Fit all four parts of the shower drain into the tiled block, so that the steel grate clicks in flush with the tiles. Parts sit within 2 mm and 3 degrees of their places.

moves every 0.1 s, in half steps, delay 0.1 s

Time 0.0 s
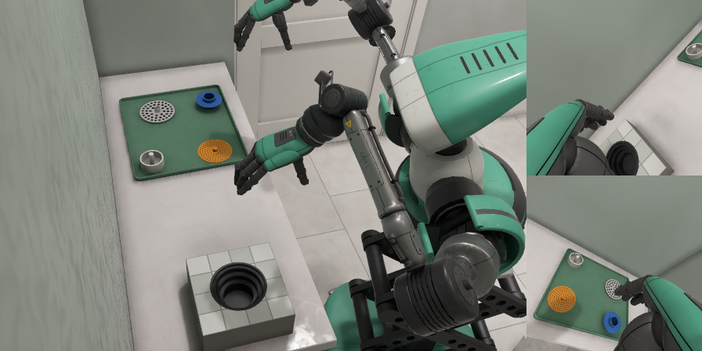C545 R507681542500600501400500498096t515488623i521606624m504606625r487607622l472604602e580685588 L510684432501600500600499504096t515512623i521394624m504394625r487393622l472396602e568671362

hold
B501497506
B504488521
B508478539
B511472550
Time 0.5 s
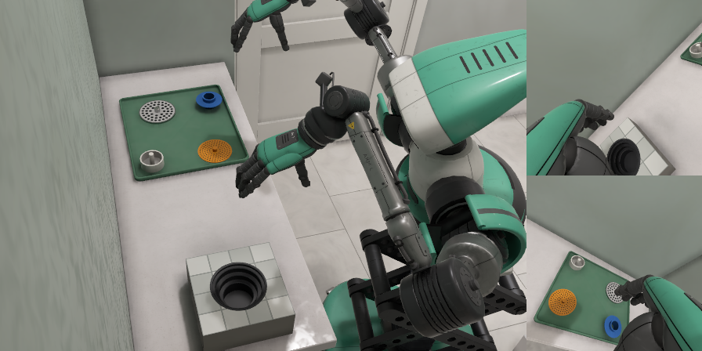C545 R504680539499600501400499494096t515488623i521606624m504606625r487607622l472604602e577685589 L511684429500600500600500507096t515512623i521394624m504394625r487393622l472396602e569671362

B511473548
L498500502 B507480534
hold
hold
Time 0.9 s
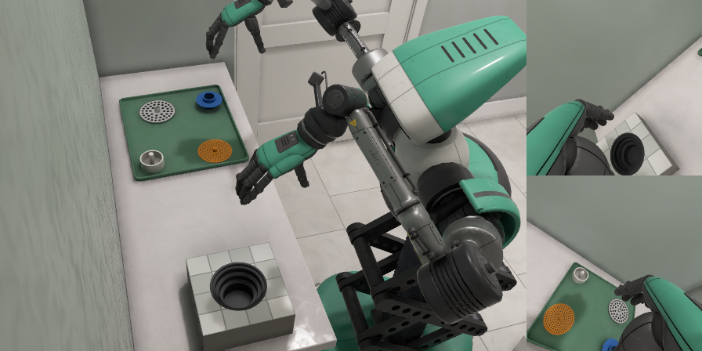C545 R490682536500600500402500482096t515488623i521606624m504606625r487607622l472604602e557685592 L511685428501600500598499519096t515512623i521394624m504394625r487393622l472396602e579671366

hold
hold
hold
hold
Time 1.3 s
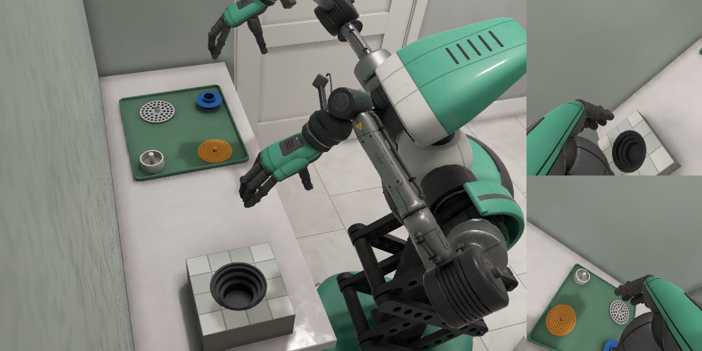C545 R492681534500600501402500483096t515488623i521606624m504606625r487607622l472604602e557685592 L512684426501600500598499519096t515512623i521394624m504394625r487393622l472396602e579671366

hold
hold
hold
hold
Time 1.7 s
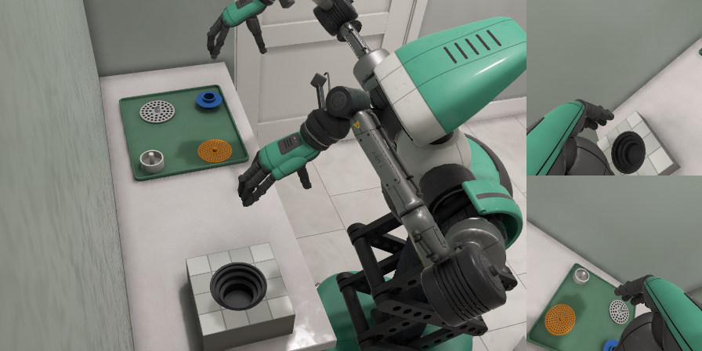C545 R491681535500600501402500483096t515488623i521606624m504606625r487607622l472604602e557685592 L512684427501600500598499519096t515512623i521394624m504394625r487393622l472396602e579671366

hold
Rm500497500
Ri498500500m500480498r500487501l500497502
Ri496500500m501453483r500460494l502476507
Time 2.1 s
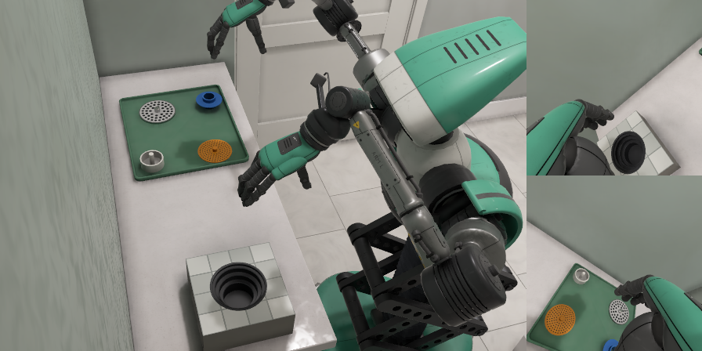C545 R491681535500600501402500483096t515488623i521606624m504604625r487606622l472604602e557685592 L512684427501600500598499519096t515512623i521394624m504394625r487393622l472396602e579671366

Ri495500500m502445459r502440468l506444494
Rm502463455r503451451l507440465
Ri498500500m501487469r503478455l504465454
Rl501493468
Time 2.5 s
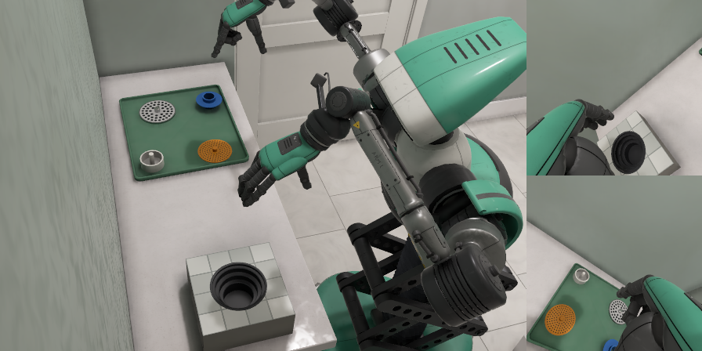C545 R491681535500600501402500483072t515488623i516604624m506544581r490541581l479539583e557685592 L512684427501600500598499519096t515512623i521394624m504394625r487393622l472396602e579671366

Rl500501487
Rt500501500i500499500r500500497l501501495
R492506497t500506502i500493502 L504498490
R481514491500502500500t500511501i500488501 L510494477
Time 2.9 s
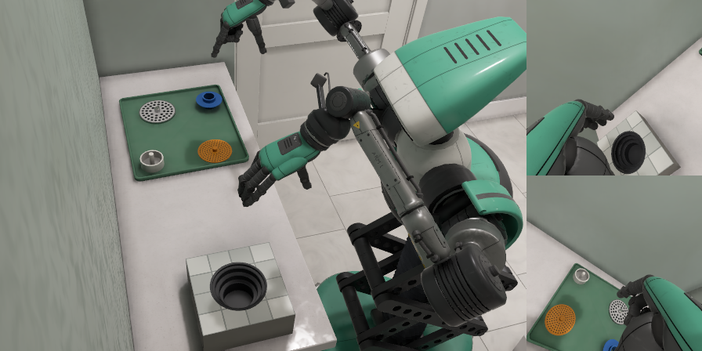C545 R491681535500600501402500483070t515489623i515604624m506544575r490540566l479539560e557685592 L512684427501600500598499519096t515512623i521394624m504394625r487393622l472396602e579671366

R463530481500504500500t500515501i500485501 L520490455
R444544474500506500500i500489500 L530486432
R428556467500506500500t500510500i500489500 L535482415
R421562464500506500500t500511500i500489500 L539482405
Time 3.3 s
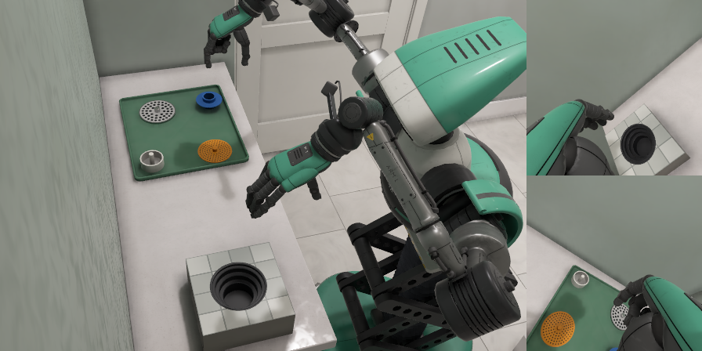C545 R482688531500600501401500485047t515504625i515587626m506544575r490540566l479539560e554686590 L516682417501600500598499519096t515512623i521394624m504394625r487393622l472396602e584674362

R417564461500508500500t500511500i500489500 L541480402e561532466
R417566461500508502500t500510500i500488500 L543480402e560530472
R417564463498508502500t500509500i500488500 L543478402e553530477
R417564463498508502500t500509500i500494500 L541480402e546534480
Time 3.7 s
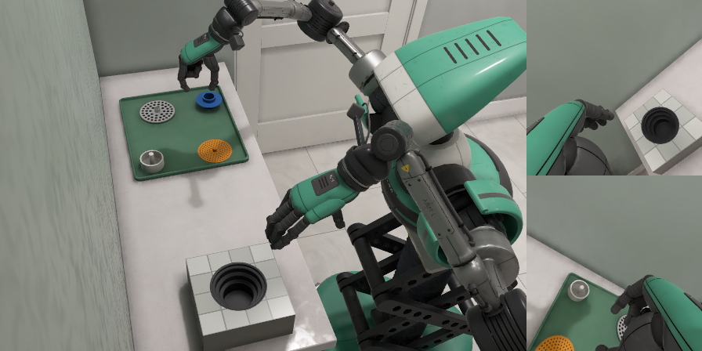C545 R466701523500600501400500490026t515517625i516573626m506544575r490540566l479539560e545685584 L525678397501600500598499519096t515512623i521394624m504394625r487393622l472396602e596681355

R417566463500508502500i500497500 L541480402e543532483
R419568464500508502500t501513497i502484496m500500498r500501499l500500498 L541482402e539526488
R421570464500508502500t500502500i500498500m501500500r500501500l500500499 L540480407
R427576467500506502500t500507498i500494498m501500500e460510450 L537482415
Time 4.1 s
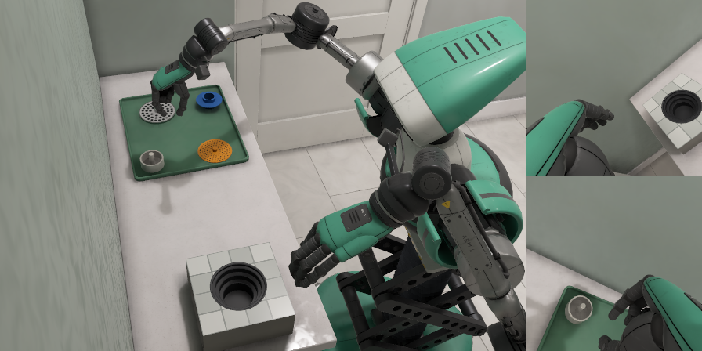C545 R447717515501600500400501496007t516529623i517559624m506544573r490540565l479539559e534687573 L534674374501600501598499519096t515512623i521394624m504394625r487393622l472396602e606689351

R438582473500506502500t499498501i498507501m500500501r500500501l500500501 L530486432
R451582479 L521490451
R468570486 L511492473
R485552495
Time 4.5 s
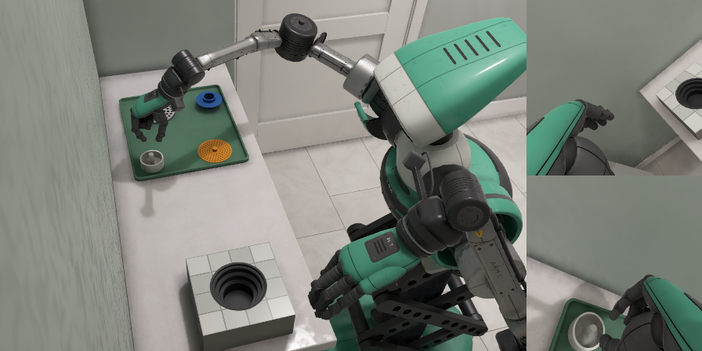C545 R438732511501600500400501498012t515528624i515565625m506544574r490540566l479539560e529690566 L539672364501600501598499518096t515512623i521394624m504394625r487393622l472396602e609691350

R496528499 L502498500
R502512500
hold
hold
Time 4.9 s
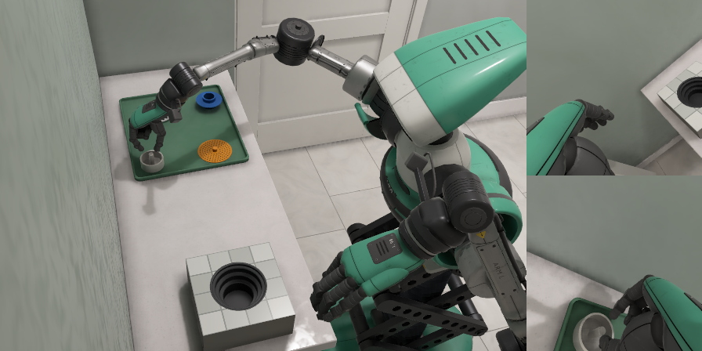C545 R437737510500600500400500498013t515528624i515566625m506544575r490540566l479539560e527692565 L539672363501600500598499518096t515512623i521394624m504394625r487393622l472396602e609691350

R502510500t500502500
R504522499t500506500i500496500
R504528499
R502524498t500505500i500496500
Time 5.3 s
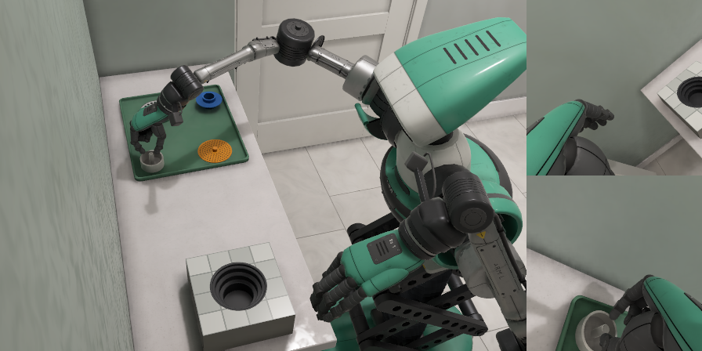C545 R437740510500600500400500499008t515531624i515564625m506544574r490540566l479539560e528693566 L539672363501600500598499519096t515512623i521394624m504394625r487393622l472396602e609691350

Rt500505500i500496500
R500504500t500504500i500496500
Rt500505500i501496500
Rt500502499i500498499
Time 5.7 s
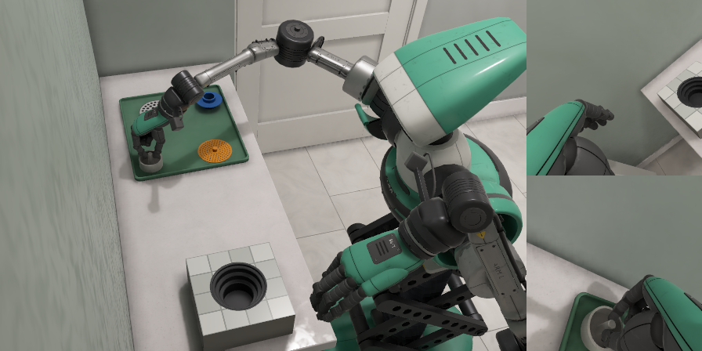C545 R437742510500600500400500498002t515536625i515560626m506544574r490540566l479539560e527694566 L539672363501600500598499518096t515512623i521394624m504394625r487393622l472396602e609691350

Rt501506498i501494498m500500498r500500498l500500499
Rt501510496i502490496m500500497r500500497l500500497
Rt501511496i502490497m500500497l501500497
Ri502490497m500500497r500500497
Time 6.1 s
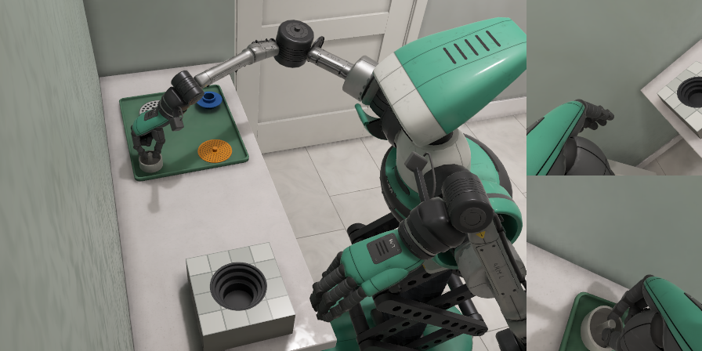C545 R437743510500600500400500498000t515537624i516559625m506544572r491540564l479539558e527694566 L539672363501600500598499518096t515512623i521394624m504394625r487393622l472396602e609691350

R502494500i501490497m500500497r499500497l501501498
R502490498m500500497l500500498
R503478492m500500497r500500497l500500498
R509468483m500500497l500500498
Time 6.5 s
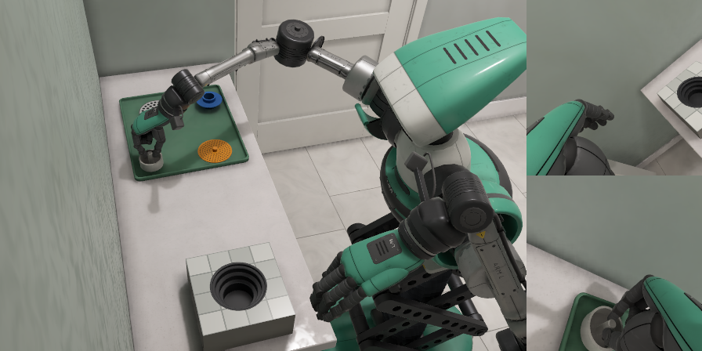C545 R437741510500600500400500498000t515537624i516559625m506544569r490540561l479540555e527694566 L539672363501600500598499518096t515512623i521394624m504394625r487393622l472396602e609691350

R525460460m500500497r500501497l500501498
R540462434500498500500
R549464413500494500500m500500497r500501498l500501498
R555470406500492498500
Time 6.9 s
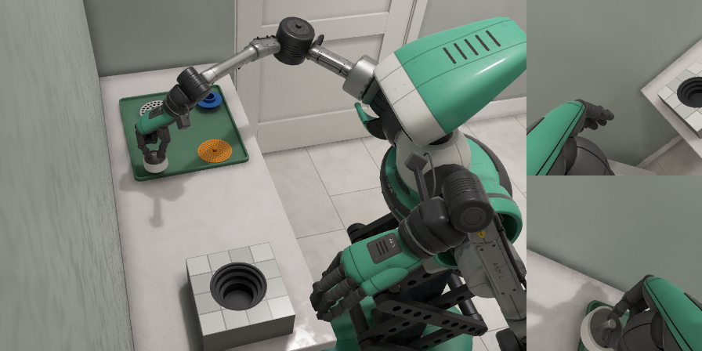C545 R443734500499600500400499498000t515537624i516559625m506544565r490541558l478540553e527691564 L539672363501600500598499519096t515512623i521394624m504394625r487393622l472396602e609691350

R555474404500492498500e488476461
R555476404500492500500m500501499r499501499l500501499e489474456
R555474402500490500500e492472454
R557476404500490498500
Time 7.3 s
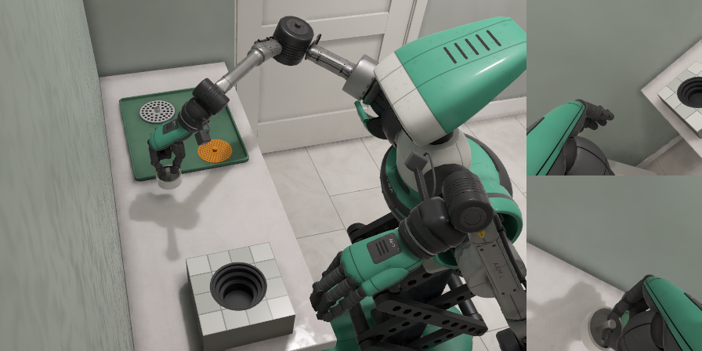C545 R454729480500600500400500492000t515537624i516559625m506545563r490542556l478542551e525686556 L539672363501600500598499518096t515512623i521394624m504394625r487393622l472396602e609691350

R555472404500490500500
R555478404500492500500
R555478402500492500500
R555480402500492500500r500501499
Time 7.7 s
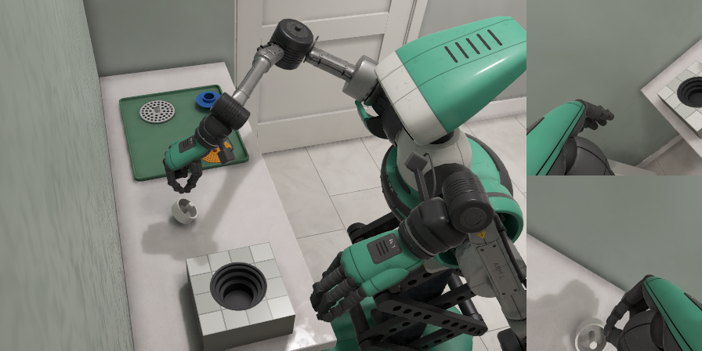C545 R465724460500600500401500486000t516542622i517554624m506545563r490542556l478542551e523682545 L539672363501600500598499519096t515512623i521394624m504394625r487393622l472396602e609691350

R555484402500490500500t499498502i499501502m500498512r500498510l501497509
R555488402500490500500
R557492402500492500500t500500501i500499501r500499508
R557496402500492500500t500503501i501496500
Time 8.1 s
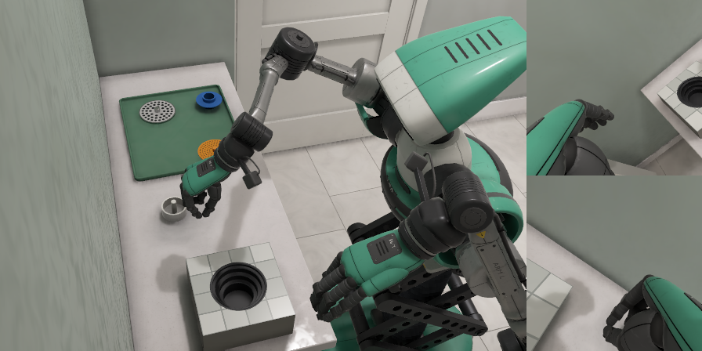C545 R476721440500600500402500479000t515540624i516555626m507543574r490540565l479539559e523679531 L539672363501600500598499519096t515512623i521394624m504394625r487393622l472396602e609691350

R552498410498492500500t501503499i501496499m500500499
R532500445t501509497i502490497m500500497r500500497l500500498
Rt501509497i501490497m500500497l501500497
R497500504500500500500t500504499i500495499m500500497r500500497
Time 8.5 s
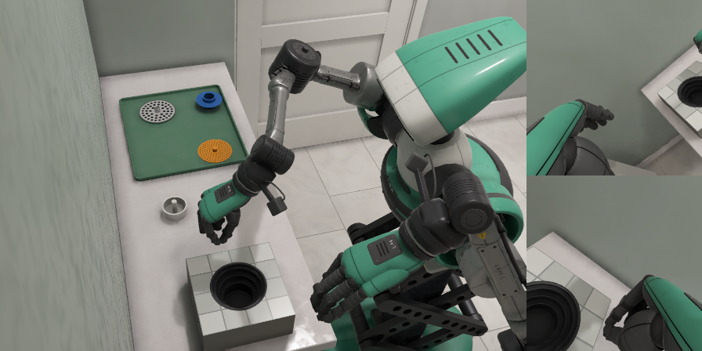C545 R485720425500600500403500475000t515542624i517552626m506543572r490540564l479539559e524678517 L539672363501600500598499518096t515512623i521394624m504394625r487393622l472396602e609691350

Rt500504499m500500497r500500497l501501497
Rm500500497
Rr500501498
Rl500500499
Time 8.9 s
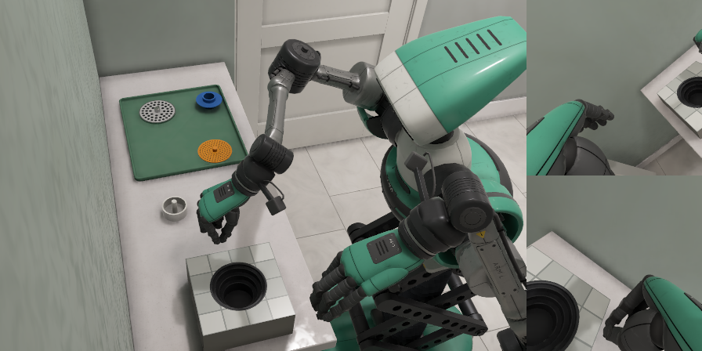C545 R485720425500600500403500475000t515541625i516552626m507543569r490541561l479540555e524678517 L539672363501600500598499518096t515512623i521394624m504394625r487393622l472396602e609691350

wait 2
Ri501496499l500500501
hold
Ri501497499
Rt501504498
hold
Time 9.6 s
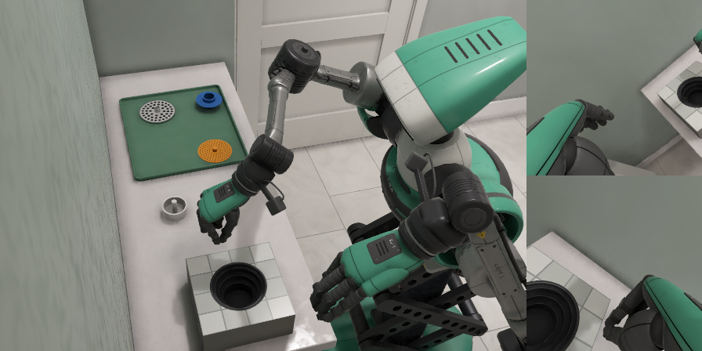C545 R485720425500600500403500475000t515541625i517552626m507543568r490541560l478540555e524678517 L539672363501600500598499518096t515512623i521394624m504394625r487393622l472396602e609691350

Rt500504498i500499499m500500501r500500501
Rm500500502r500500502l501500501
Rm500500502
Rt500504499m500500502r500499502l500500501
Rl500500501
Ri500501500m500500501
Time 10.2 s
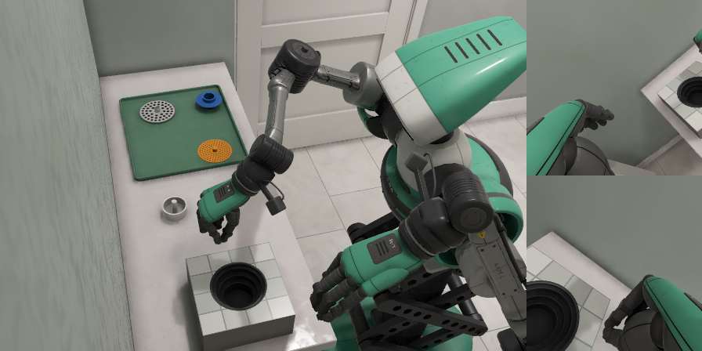C545 R485720426500600500403500475000t514539625i517550625m506543571r490540563l479540557e524678517 L539672363501600500598499518096t515512623i521394624m504394625r487393622l472396602e609691350

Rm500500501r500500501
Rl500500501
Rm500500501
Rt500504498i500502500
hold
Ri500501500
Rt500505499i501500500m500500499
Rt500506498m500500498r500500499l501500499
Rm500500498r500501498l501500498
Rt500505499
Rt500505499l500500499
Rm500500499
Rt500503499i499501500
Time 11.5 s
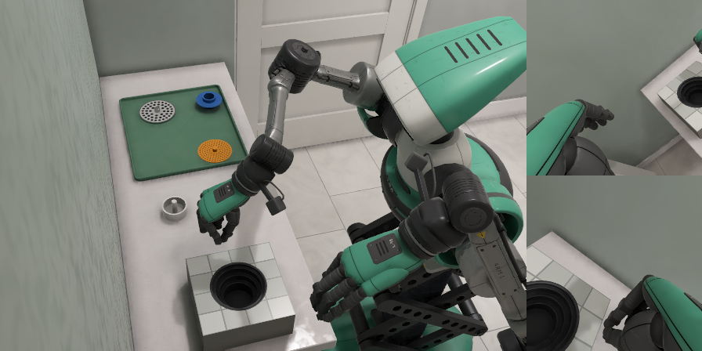C545 R485720426500600500403500475000t515539624i518550625m507543570r490541562l479540556e524678517 L539672363501600500598499518096t515512623i521394624m504394625r487393622l472396602e609691350

Ri499502500m500500501r500500501l500500501
hold
Rt500504498
Ri500501500
hold
Rt500505498i500500499m500500499r500500499l500500499
hold
R494500509t500502499i500504500
R486502524t500493500i499513502m500500502r500500502l501500502
R471506548t500486500i498520501m500500504l501499503
